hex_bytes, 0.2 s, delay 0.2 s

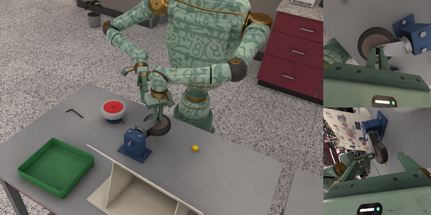R -33 812 1069, 16 48 -86, -9 88 47, 110. L 29 837 947, 0 100 -1, -94 0 -35, 10. Base. Camera 966, 4 64 77, 100 -6 0

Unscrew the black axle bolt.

8008008008008008000007F97FC7FE8018032DFFF0800800800
